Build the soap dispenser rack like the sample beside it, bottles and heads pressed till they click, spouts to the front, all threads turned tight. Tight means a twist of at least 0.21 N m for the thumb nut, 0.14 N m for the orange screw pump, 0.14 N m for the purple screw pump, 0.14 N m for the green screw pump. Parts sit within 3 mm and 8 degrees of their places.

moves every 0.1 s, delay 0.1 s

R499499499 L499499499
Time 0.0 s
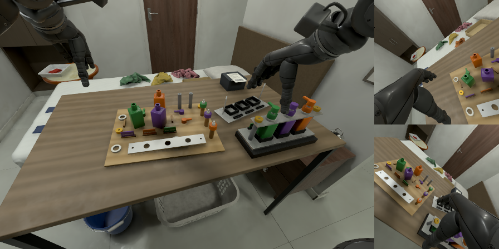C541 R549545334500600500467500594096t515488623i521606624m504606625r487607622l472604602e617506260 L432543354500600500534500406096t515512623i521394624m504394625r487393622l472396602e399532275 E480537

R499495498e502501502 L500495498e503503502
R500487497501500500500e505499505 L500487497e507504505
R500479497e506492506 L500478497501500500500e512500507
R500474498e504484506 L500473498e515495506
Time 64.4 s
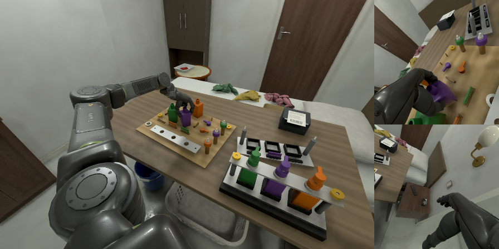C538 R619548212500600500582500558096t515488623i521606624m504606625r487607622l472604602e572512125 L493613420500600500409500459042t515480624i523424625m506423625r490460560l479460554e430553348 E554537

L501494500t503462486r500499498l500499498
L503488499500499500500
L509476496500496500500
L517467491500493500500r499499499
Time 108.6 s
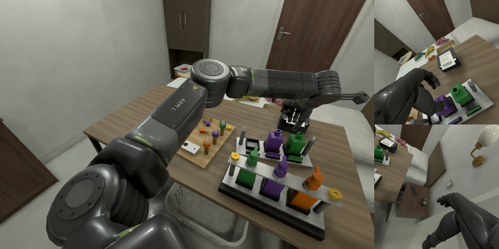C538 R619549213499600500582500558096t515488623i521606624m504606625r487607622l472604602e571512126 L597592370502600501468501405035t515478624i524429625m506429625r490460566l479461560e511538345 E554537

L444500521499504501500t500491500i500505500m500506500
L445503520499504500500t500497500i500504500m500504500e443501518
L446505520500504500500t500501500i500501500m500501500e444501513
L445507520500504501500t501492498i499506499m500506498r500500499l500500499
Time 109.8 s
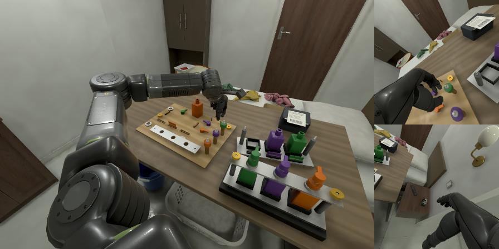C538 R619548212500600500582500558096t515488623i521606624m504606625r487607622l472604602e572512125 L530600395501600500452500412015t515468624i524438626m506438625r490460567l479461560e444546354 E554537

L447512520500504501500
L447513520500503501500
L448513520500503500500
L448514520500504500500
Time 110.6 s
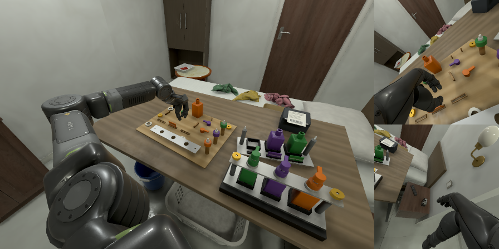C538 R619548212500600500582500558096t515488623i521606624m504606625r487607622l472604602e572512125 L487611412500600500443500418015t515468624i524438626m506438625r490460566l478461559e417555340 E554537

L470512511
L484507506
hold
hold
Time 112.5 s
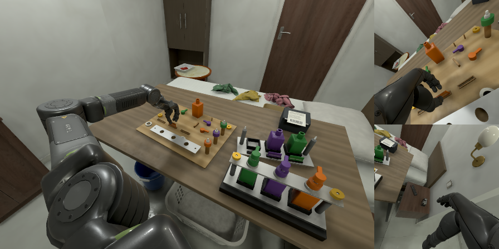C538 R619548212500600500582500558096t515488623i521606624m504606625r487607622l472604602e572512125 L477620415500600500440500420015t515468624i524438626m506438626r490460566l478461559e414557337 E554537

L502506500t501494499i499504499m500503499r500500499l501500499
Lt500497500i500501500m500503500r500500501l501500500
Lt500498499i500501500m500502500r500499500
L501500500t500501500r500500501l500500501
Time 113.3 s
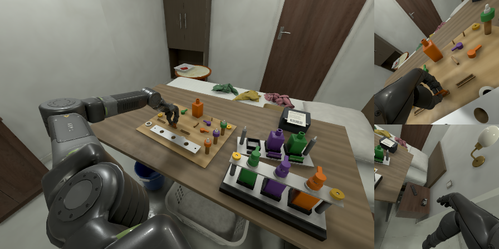C538 R619548212500600500582500558096t515488623i521606624m504606625r487607622l472604602e572512125 L477623416500600500440500420003t515463624i524445625m506445626r490460566l479461560e415557338 E554537

Lt500496499i500501500m500502499r500500499
L501499500t501491497i499502498m499503498r500500497l500500498
Lt501486496i499503498m499503498
Lt501489496m499504497r500500497l501500497
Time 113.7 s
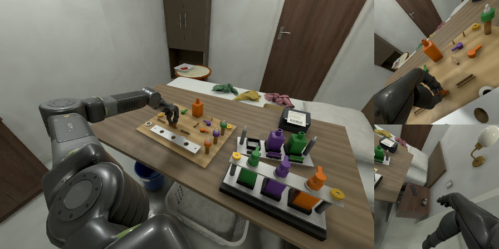C538 R619548212500600500582500558096t515488623i521606624m504606625r487607622l472604602e572512125 L477623416500600500440500420000t515462624i524446625m506446625r490460565l479461559e415557338 E554537

Li499506498m500505497r500500497
Lm500506497r500500497l501499497
Lr500500497
Lr500500497l500500498
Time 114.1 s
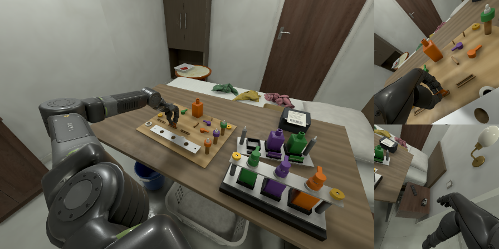C538 R619548212500600500582500558096t515488623i521606624m504606625r487607622l472604602e572512125 L477623416500600500440500420000t515461624i524446625m506446625r490460561l479460555e415557338 E554537

Lt501490497m500505498r500499497l500500498
L501498500
L501493500r500499498l500499498
L503485499
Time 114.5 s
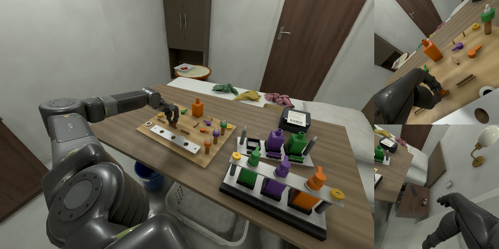C538 R619548212500600500582500558096t515488623i521606624m504606625r487607622l472604602e572512125 L477623416500600500440500420000t515461624i524447625m507446625r490459558l479460553e415557338 E554537

L509474495501499500500
L517466490501497500500r499499499l500499499
L528463485500496500500
L537466480500495500500
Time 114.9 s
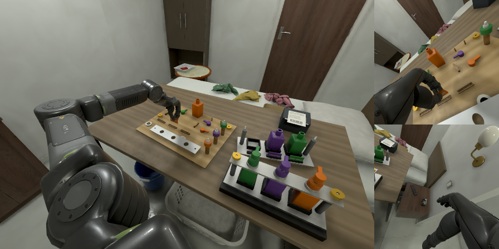C538 R619548212500600500582500558096t515488623i521606624m504606625r487607622l472604602e572512125 L481612413500600501442501419000t515461624i524447625m507446625r490459557l478459551e414557337 E554537

L543470477500495500500r500498499
L545475476500495500500
L547479475500496500500
L547483474500496500500
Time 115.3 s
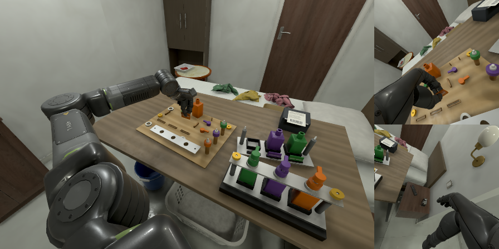C538 R619548213500600500582500558096t515488623i521606624m504606625r487607622l472604602e572512125 L498600404500600501448501415000t515461624i524447625m507446625r490457556l478458551e417555340 E554537

L548485473500496500500
L549486473500495500500
Re500500500 L549489473500495500500e535485519
L549491473500495500500
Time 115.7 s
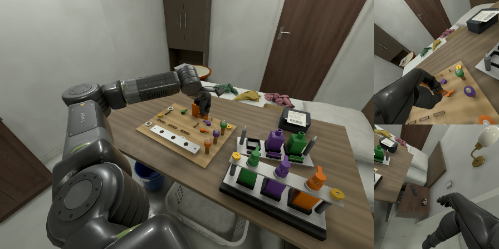C538 R619548212500600500582500558096t515488623i521606624m504606625r487607622l472604602e572512125 L517594392501600502453502412000t515461624i524447625m507446625r490457556l478458551e428551347 E554537

L549492473501495500500
L548497473500496500500
L549499473500496500500
L548502473500495500500e550487510
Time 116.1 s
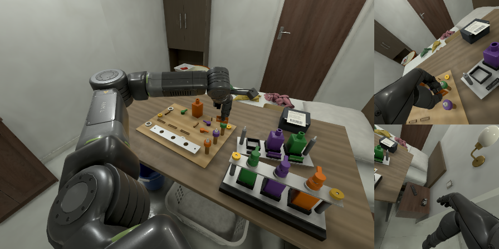C538 R619548213500600500582500558096t515488623i521606624m504606625r487607622l472604602e572512125 L537592381500600502459502409000t515461624i524447625m507446625r490457556l478458551e445545354 E554537

L548507473501495499500e552489507
L547512474501495499500e555491503
L544521476501496500500
L538529478500495500500
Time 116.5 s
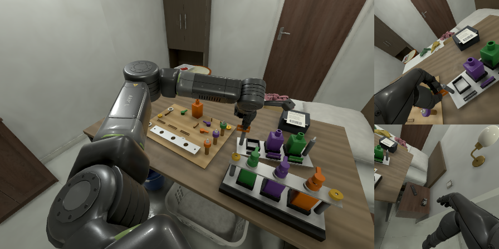C538 R619548213500600500582500558096t515488623i521606624m504606625r487607622l472604602e572511125 L557596370501600503466503406000t515461624i524447625m507446625r490457556l478458551e467540357 E554537

L529537483500495500500
L519542489501496499500
L509536495
L502526498500499499500
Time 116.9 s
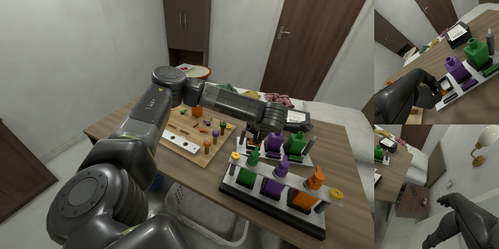C538 R619548213500600500582500558096t515488623i521606624m504606625r487607622l472604602e571512125 L567610364500600504471504404000t515461624i524447625m507446625r490457556l478458551e484545356 E554537

L499516500
L499510500e501503500
L499505500e501500500
Le500498500
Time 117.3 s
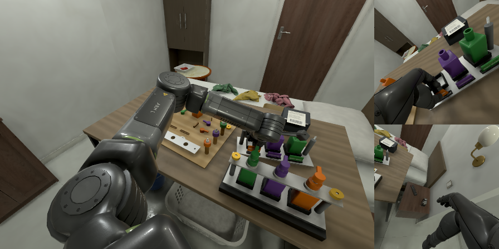C538 R619548212500600500582500558096t515488623i521606624m504606625r487607622l472604602e571512125 L568618364501600504472504404000t515461624i524447625m507446625r490457556l478458551e486549356 E554537

hold
Lt502490496i498505498
hold
hold
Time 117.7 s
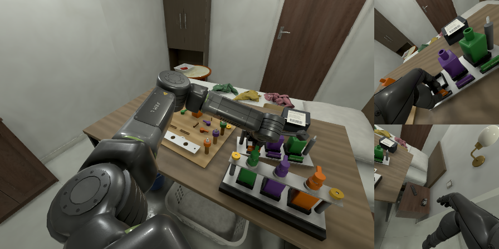C538 R619548212500600500582500558096t515488623i521606624m504606625r487607622l472604602e571512125 L568618364501600504472504404000t516461624i524446625m507446625r490457556l478458551e486548356 E554537

hold
L498499501
hold
hold
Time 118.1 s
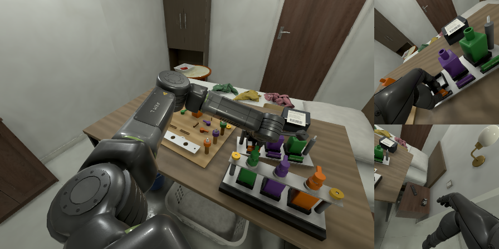C538 R619548212500600500582500558096t515488623i521606624m504606625r487607622l472604602e571512125 L567618364501600504472504404000t516461624i523446625m507447625r490457556l478458551e486548356 E554537

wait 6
L501500499501501503500
L503501499503502505500
L504502499504502506500
L504502499504502506500
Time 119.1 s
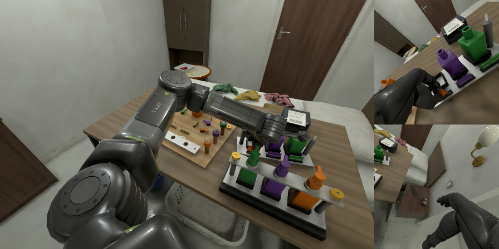C538 R619548212500600500582500558096t515488623i521606624m504606625r487607622l472604602e571512125 L568619364497600506471505405000t516461624i523446625m507447625r490457556l478458551e488548356 E554537

L502504499503501504500
L501506500
L500505500
L501502500
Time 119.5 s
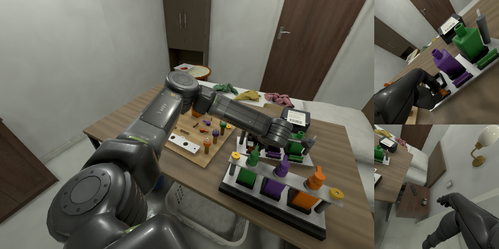C538 R619548212500600500582500558096t515488623i521606624m504606625r487607622l472604602e571512125 L569620364492599510469507405000t516461623i523446625m507447625r490457556l478458551e492549355 E554537

L500502500499500497500
L499504500498500495500
L497505501497500493500
L497506500497500493500
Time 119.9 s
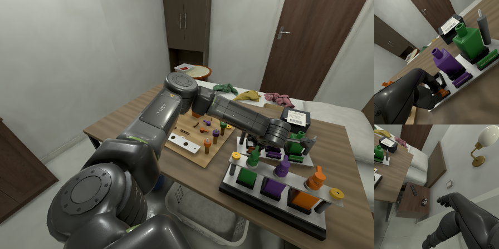C538 R619548212500600500582500558096t515488623i521606624m504606625r487607622l472604602e572512126 L569621364495599509469507405000t515461623i523446625m507447625r490457556l478458551e491549355 E554537

hold
Lt501491498m499506497
L499504500
hold
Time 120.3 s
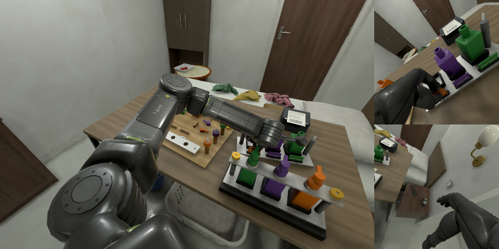C538 R619548212500600500582500558096t515488623i521606624m504606625r487607622l472604602e572512126 L569621364502600507470507405000t516461623i523446625m507447625r490457556l478458551e487550356 E554537

hold
L499500500
L499496500
L499493500
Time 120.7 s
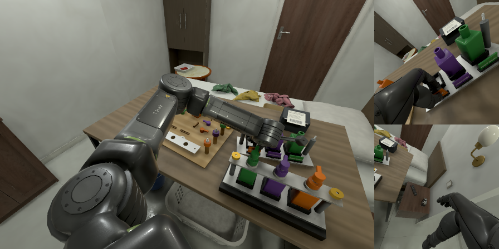C538 R619548213500600500582500558096t515488623i521606624m504606625r487607622l472604602e571512126 L569621364502600507470507405000t516461624i523446625m507447625r490457556l478458551e487550356 E554537

L499491500
L499493500
hold
hold
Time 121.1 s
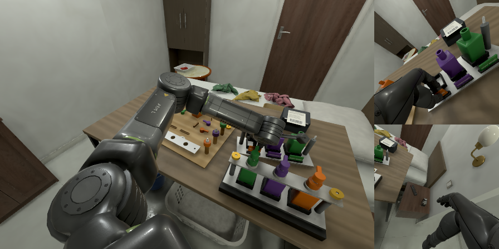C538 R619548212500600500582500558096t515488623i521606624m504606625r487607622l472604602e571512125 L568619364501600507469507405000t516461624i523446625m507447625r490457556l478458551e486549356 E554537

hold
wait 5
L500500500501500502500
L501501500502500504500t500490496m499504498e511495497
L502501500503500506500
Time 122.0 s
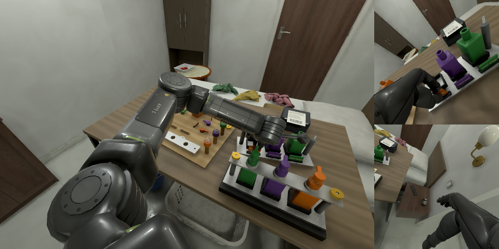C538 R619548212500600500582500558096t515488623i521606624m504606625r487607622l472604602e571512125 L569619364500600508469507405000t516461624i523446625m507447625r490457556l478458551e487549356 E554537

L502501499502500507500
L500505499
L500506500501500502500
L500505501
